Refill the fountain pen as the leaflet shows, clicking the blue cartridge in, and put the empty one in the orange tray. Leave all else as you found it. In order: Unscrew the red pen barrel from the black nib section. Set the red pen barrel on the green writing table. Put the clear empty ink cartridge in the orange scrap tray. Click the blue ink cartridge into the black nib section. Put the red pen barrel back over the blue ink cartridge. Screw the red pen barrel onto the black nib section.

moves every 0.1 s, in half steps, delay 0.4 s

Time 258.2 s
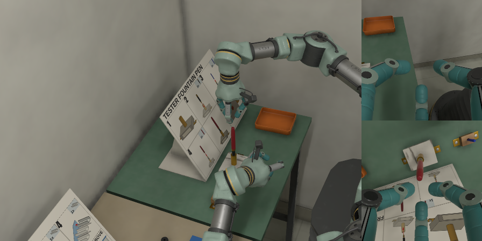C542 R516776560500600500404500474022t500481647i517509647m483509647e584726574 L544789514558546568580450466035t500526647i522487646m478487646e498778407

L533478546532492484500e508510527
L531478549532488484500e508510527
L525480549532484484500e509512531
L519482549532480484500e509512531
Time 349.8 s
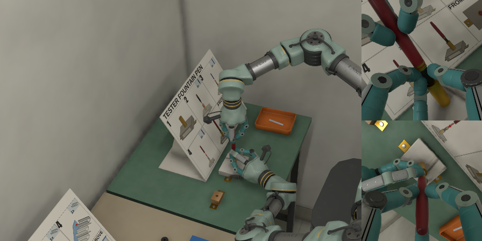C542 R517801560500600500526500597009t500487646i512506646m490507645e584725574 L517819558438500579579500562004t500516645i506495644m496496642e525797450

R501496496500638500500t500513493i482491489 Lm525517476
R501496496501638499500m515489490
R501496496501638499500
R501496499501638499500
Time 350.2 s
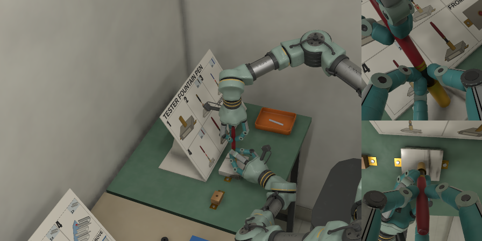C542 R517801560500600500585500553009t500488646i512506645m490507645e585726574 L517819558438500579579500562004t500516645i506495644m496496642e525797450

R501496499500638500500
R501496499500638500500
R503496497500638500500
R501496496500638500500
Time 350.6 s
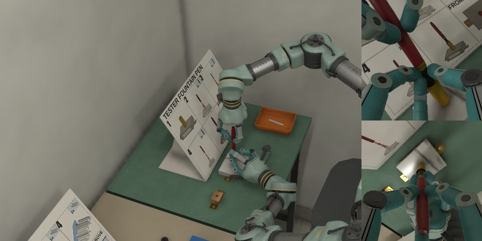C542 R517801560500600500598500480009t500488646i511506645m490506645e585728575 L517819558438500579579500562004t500516645i506495644m496496642e525797450

R501496496501640499500
R501496496501640499500e494510497
R503496497500636500500
R500496497500624500500
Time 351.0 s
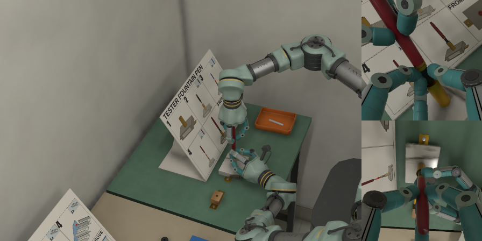C542 R517801560500600500557500418009t500488646i511506645m490506645e585731575 L517819558438500579579500562004t500516645i506495644m496496642e525797450

R501496499500610500500
R501496499500598500500
R501496496500592500500i480493488m514488490
R501496496500590500500
